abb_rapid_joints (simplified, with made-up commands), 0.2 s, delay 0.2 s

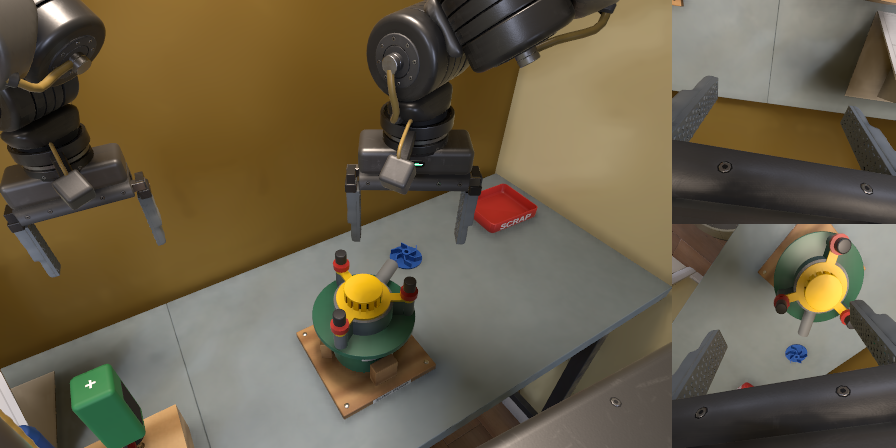R joints 150 -1 -114 105 -47 52 -127, 389 11 1097, 0 -1 -100, 49 87 -1, 110. L joints 143 29 -136 89 -77 44 136, 533 343 1087, 0 0 -100, 0 100 0, 110. Torso joints 624. Camera 70 231 1432, 71 -29 -65, -41 -91 -4
T_ROB_R: MoveAbsJ [149.9,-1.1,-113.7,105.0,-46.6,51.6,-126.7], v10, fine, tool0;
T_ROB_R: g_MoveTo 110.0;
T_ROB_L: MoveAbsJ [142.6,29.4,-136.3,89.0,-77.4,44.0,135.8], v10, fine, tool0;
T_ROB_L: g_MoveTo 110.0;
Set_torso [624.2];

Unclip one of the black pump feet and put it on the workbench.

T_ROB_R: MoveAbsJ [142.9,-12.4,-110.0,93.3,-51.1,49.1,-101.5], v300, fine, tool0;
T_ROB_L: MoveAbsJ [142.6,29.4,-136.2,89.1,-77.4,44.1,135.9], v10, fine, tool0;
